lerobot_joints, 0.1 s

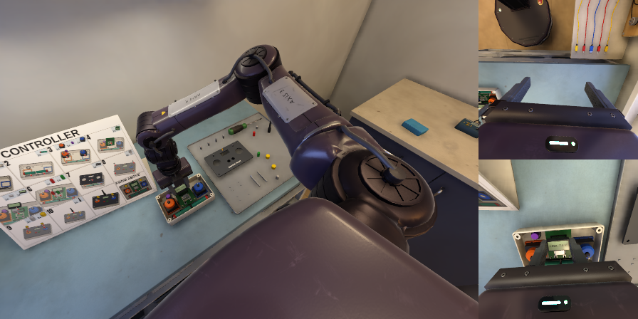R joints 93 30 -116 89 -65 3 -21, 501 -153 46, 0 0 -100, -17 -98 0, 43. L joints 149 68 -139 137 -81 19 137, 338 279 232, 0 0 -100, 24 97 0, 110. Torso joints 766. Base. Head -46 52. Camera 109 -53 650, 43 -45 -78, -72 -70 0
{"right_j1.pos": 92.6, "right_j2.pos": 30.4, "right_j3.pos": -115.9, "right_j4.pos": 89.1, "right_j5.pos": -65.3, "right_j6.pos": 2.7, "right_j7.pos": -21.2, "right_grip.pos": 39, "left_j1.pos": 149.4, "left_j2.pos": 67.7, "left_j3.pos": -139.0, "left_j4.pos": 136.5, "left_j5.pos": -81.4, "left_j6.pos": 18.9, "left_j7.pos": 137.2, "left_grip.pos": 100, "t1.pos": 765.6, "forward.pos": 0.0, "left.pos": 0.0, "turn_left.pos": 0.0, "pan.pos": -45.8, "tilt.pos": 51.6}

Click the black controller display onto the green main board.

{"right_j1.pos": 92.5, "right_j2.pos": 30.3, "right_j3.pos": -115.9, "right_j4.pos": 88.9, "right_j5.pos": -65.3, "right_j6.pos": 2.8, "right_j7.pos": -21.3, "right_grip.pos": 30, "left_j1.pos": 149.4, "left_j2.pos": 67.7, "left_j3.pos": -139.0, "left_j4.pos": 136.5, "left_j5.pos": -81.4, "left_j6.pos": 18.9, "left_j7.pos": 137.1, "left_grip.pos": 100, "t1.pos": 765.6, "forward.pos": 0.0, "left.pos": -0.1, "turn_left.pos": 0.0, "pan.pos": -45.8, "tilt.pos": 51.6}
